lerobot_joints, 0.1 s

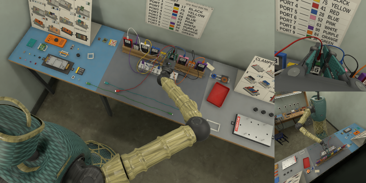R joints 91 37 55 89 -31 52 136, 1007 -188 1002, 99 17 -1, 17 -99 0, 12. Torso joints 745. Base. Camera 183 -372 2242, 33 19 -93, 51 -86 0
{"j1.pos": 90.7, "j2.pos": 37.1, "j3.pos": 54.9, "j4.pos": 89.0, "j5.pos": -30.9, "j6.pos": 51.9, "j7.pos": 136.0, "grip.pos": 10, "t1.pos": 744.8, "forward.pos": 0.0, "left.pos": 0.0, "turn_left.pos": 0.0}

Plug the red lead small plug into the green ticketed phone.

{"j1.pos": 90.3, "j2.pos": 36.9, "j3.pos": 54.9, "j4.pos": 88.6, "j5.pos": -31.2, "j6.pos": 52.0, "j7.pos": 136.3, "grip.pos": 6, "t1.pos": 744.8, "forward.pos": 0.0, "left.pos": 0.0, "turn_left.pos": 0.0}
